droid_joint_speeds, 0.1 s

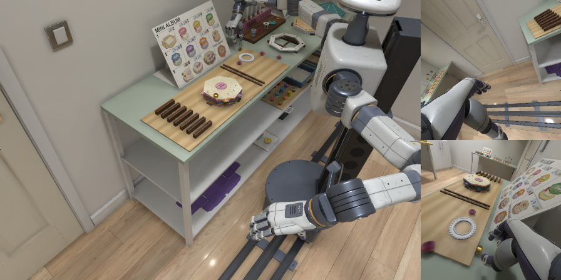R joints 88 62 -100 46 138 -91 -74, 522 -498 60, -30 17 -94, 49 87 0, 20, tips 15 22 125, 16 71 126, 6 43 74, -10 41 66, -21 39 60. L joints 85 124 -68 86 114 -78 -36, 229 703 223, 0 0 -100, -100 0 0, 96, tips 15 12 123, 21 -106 124, 4 -106 125, -13 -107 122, -28 -104 102. Torso joints 575. Base. Camera 318 1099 925, 15 -67 -72, -97 -23 1

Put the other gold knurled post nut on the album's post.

[-0.10, 0.08, 0.02, 0.14, 0.01, 0.14, 0.02, 0.80, 0.000, 0.000, 0.000, 0.000, 0.000, 0.000, 0.000, 0.000, 0.000, 0.000, 0.000, 0.000, 0.000, 0.000, 0.000, 0.00, 0.00, 0.00, 0.01, 0.00, 0.00, 0.00, 0.00, 0.000, 0.000, 0.000, 0.000, 0.000, 0.000, 0.000, 0.000, 0.000, 0.000, 0.000, 0.000, 0.000, 0.000, 0.000, 0.000, 0.000, 0.000, 0.00]
